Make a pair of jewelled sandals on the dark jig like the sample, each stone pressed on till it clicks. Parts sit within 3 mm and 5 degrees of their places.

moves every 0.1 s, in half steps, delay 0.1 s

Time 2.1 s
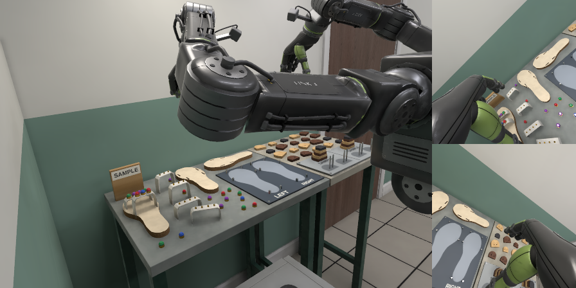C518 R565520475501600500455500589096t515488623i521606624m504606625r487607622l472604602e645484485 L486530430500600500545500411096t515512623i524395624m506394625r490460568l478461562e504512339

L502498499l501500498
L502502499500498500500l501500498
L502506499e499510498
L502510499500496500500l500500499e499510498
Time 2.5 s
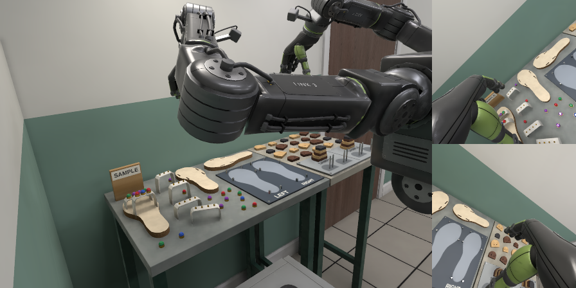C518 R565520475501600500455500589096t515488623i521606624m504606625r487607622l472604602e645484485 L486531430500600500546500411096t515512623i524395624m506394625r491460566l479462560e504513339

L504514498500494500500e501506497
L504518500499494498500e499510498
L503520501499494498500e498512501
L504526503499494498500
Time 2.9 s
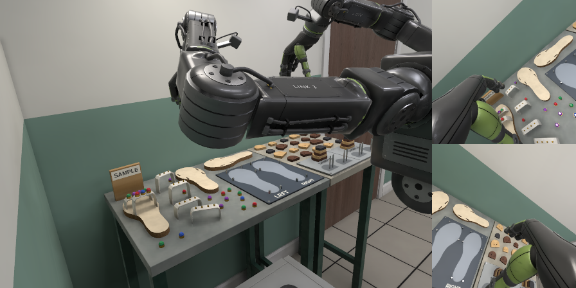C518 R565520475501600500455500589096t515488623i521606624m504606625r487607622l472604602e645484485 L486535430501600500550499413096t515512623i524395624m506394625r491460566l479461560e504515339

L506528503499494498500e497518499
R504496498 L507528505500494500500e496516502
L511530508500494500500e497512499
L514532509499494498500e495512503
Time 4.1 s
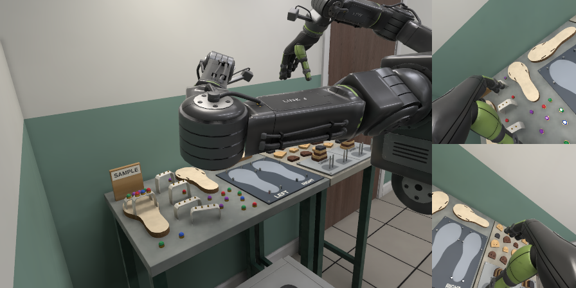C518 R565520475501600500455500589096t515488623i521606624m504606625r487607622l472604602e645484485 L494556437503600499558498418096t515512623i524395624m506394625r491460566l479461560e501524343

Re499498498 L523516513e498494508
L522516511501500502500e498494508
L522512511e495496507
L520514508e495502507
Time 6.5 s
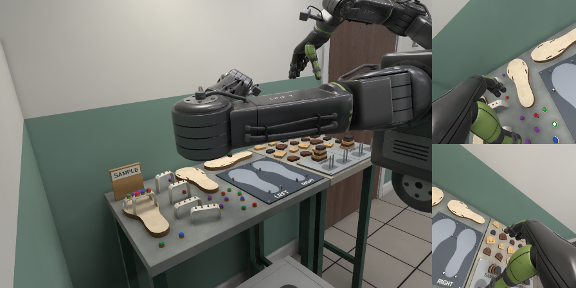C518 R578520480500600500455500589096t515488623i521606624m504606625r487607622l472604602e659482489 L497569448501600500579499438077t515499625i524406626m506407625r491460566l479461559e497526358

R594498536 L474542545498442501500
R594498536 L475542543499440503500m500498500
R593498534 L475542543501440502500
R593498534 L473542544501440502500
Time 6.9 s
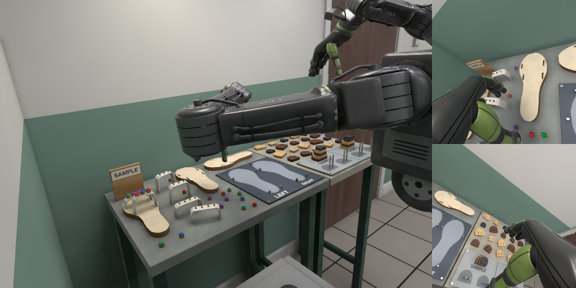C518 R598520489500600500455500589096t515488623i521606624m504606625r487607622l472604602e680486492 L491579458501600500598499479078t515499624i524406626m506407625r491460566l479460560e496532378

R594498536 L473542544501440502500e516522594
R592498537500500500500 L476544544500442500500
R591498535 L474540545500442500500
R593498535e591532475 L473542544501442502500
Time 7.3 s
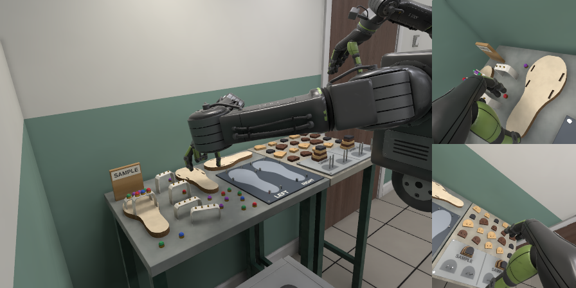C518 R618520497500600500455500589096t515488623i521606624m504606625r487607622l472604602e701494490 L485589467501600500597499524078t515499624i524406626m506407625r491460566l479460560e501538397

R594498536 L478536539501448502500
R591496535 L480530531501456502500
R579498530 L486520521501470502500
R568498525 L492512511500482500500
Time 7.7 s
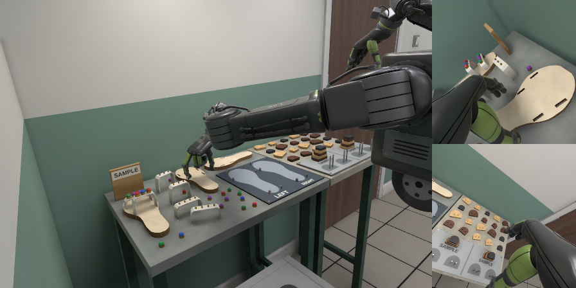C518 R638520505500600500455500589096t515488623i521606624m504606625r487607622l472604602e719502483 L481596475500600500584500554078t515499624i524406626m506407625r491460566l479460560e508542412

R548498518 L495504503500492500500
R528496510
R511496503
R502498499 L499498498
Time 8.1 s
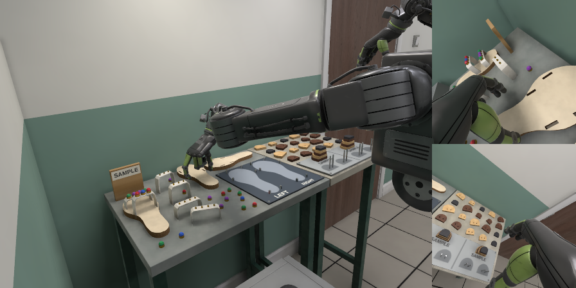C518 R645520508500600500455500589096t515488623i521606624m504606625r487607622l472604602e724506480 L480597475501600500582500557078t515499624i524406626m506407625r491460566l479460560e510542414

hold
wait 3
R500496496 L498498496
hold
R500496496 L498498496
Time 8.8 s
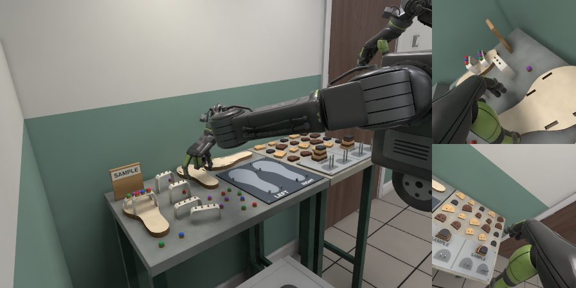C518 R645520508501600500455500589096t515488623i521606624m504606625r487607622l472604602e724505480 L480597475500600500582500557078t515499624i524406626m506407625r491460566l479460560e510542414

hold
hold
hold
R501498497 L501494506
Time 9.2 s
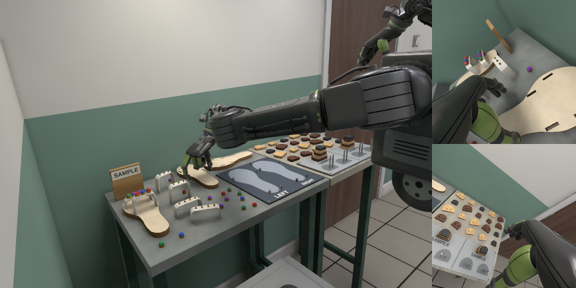C518 R645520508501600500455500589096t515488623i521606624m504606625r487607622l472604602e724505480 L480597475500600500582500557078t515499624i524406626m506407625r491460566l479460560e510542414

L501492515
L502490526501498502500
L504492534
L504502525
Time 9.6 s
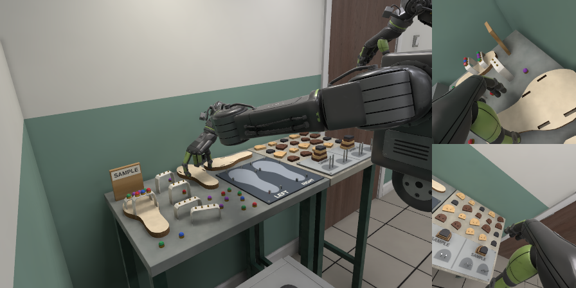C518 R645520507501600500455500589096t515488623i521606624m504606625r487607622l472604602e724505480 L480595481500600500581500558078t515499624i524406626m506407625r491460566l479460560e513541420

L501510511
hold
L501502497
hold
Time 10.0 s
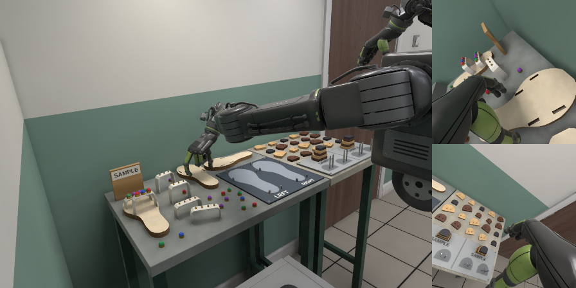C518 R645520508501600500455500589096t515488623i521606624m504606625r487607622l472604602e724505480 L480597483500600500581500558078t515499624i524406626m506407625r491460566l479460560e515541422

hold
L499510498502500499500
L501522497
L501526497
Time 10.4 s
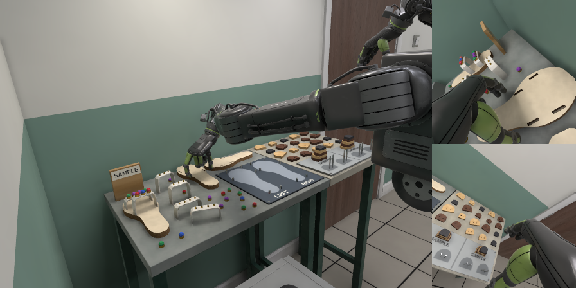C518 R645520508501600500455500589096t515488623i521606624m504606625r487607622l472604602e724505480 L480600482500600501581499558078t515499624i524406626m506407625r491460566l479460560e515543422

L499522498t500495500i500504500m500505500
L501514497
L501506497i500504500m500505500
Lt500496500i500504500m500505500
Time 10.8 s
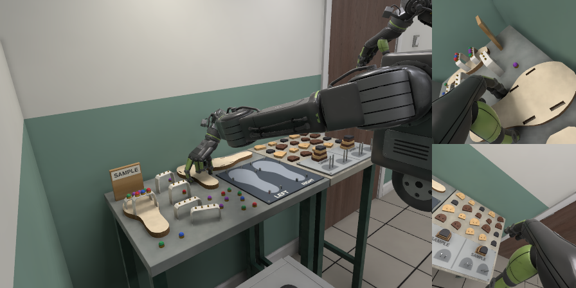C518 R645520508501600500455500589096t515488623i521606624m504606625r487607622l472604602e724505480 L480604482500600501581499558069t515495624i524410626m506411625r491460566l479460560e516544422

Lt500496500i500504500m500505500
Lt500496500i500504500m500505500
Lt500496500i500504500m500505500
Lt500496500i500504500m500505500
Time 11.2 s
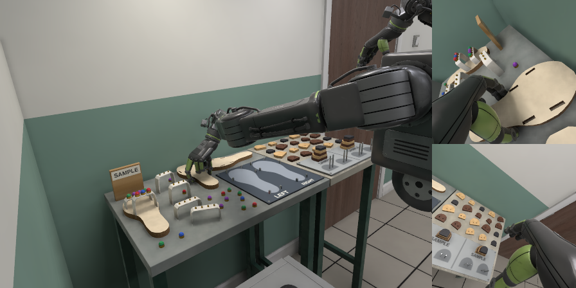C518 R645520508501600500455500589096t515488623i521606624m504606625r487607622l472604602e724505480 L480604482500600501581499558060t515491624i524415626m506417625r491460566l479460560e516544422

Lt500496500i500504500m500505500
Lt500501500i500505500m500501500
Li500505500
Lt500492500i500503500m500504499
Lt502473496i499510499m500512497r500500498l500500498
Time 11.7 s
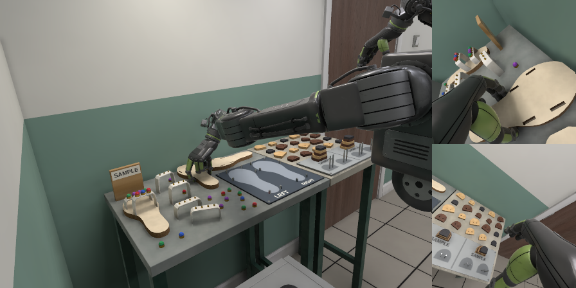C518 R645520508501600500455500589096t515488623i521606624m504606625r487607622l472604602e724505480 L480604482500600501581499558056t515491625i524420626m506420625r491460566l479460560e516544422

Lt503457489i498517497m500519494r500500497
L501496497t504454486i498521496m500522493l501500497
L501486497t504454485i498524495m499524492r500500497
L503474496m499525492r500500497l501499498
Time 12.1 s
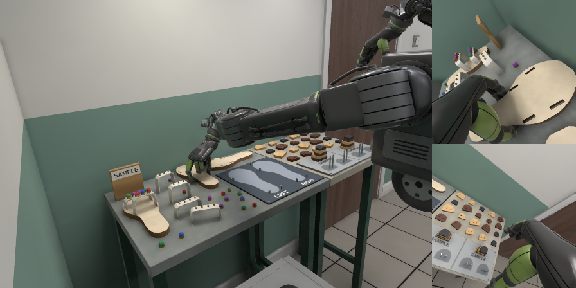C518 R645520508501600500455500589096t515488623i521606624m504606625r487607622l472604602e724505480 L480603482500600501581499558051t515487624i524419626m506421625r491460563l479460557e516544422

L521462498l500500498e491480496
L545454499r499500497l500500498
L575464501
L600482501r500499497l500499498
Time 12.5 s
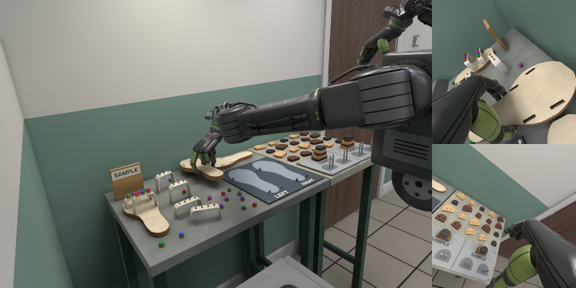C518 R645520507501600500455500589096t515488623i521606624m504606625r487607622l472604602e724505480 L490595483500600501581499558051t515487625i524420626m506421625r490460559l479460554e514541421

L612492502e512502514
L615494503e513480525
L615496503r499499499l500499498e518464534
L612496502499500498500e524462537
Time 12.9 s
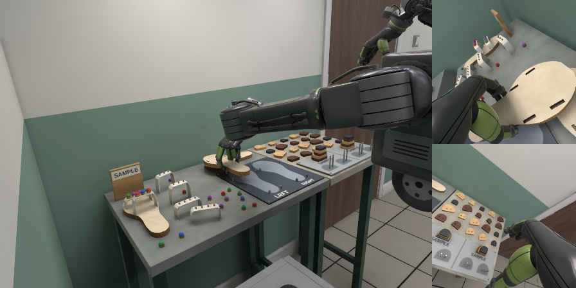C518 R645520508501600500455501589096t515488623i521606624m504606625r487607622l472604602e724505480 L514594484500600501582500558051t515487625i524420626m506421625r490459557l479459552e517538425

L610494503e533468541
L613494504r500499499e542474546
L613494504e546474544
L607496502e549482542
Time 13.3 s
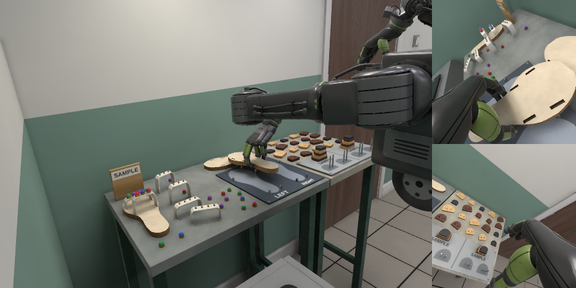C518 R645520508501600500455500589096t515488623i521606624m504606625r487607622l472604602e724505480 L539593485500600501582499558051t515487625i524420626m506421625r490458556l478458551e525532434

L593500500e550480539
L575506501e547480534
L545512499e532486522
L517516498e517494511
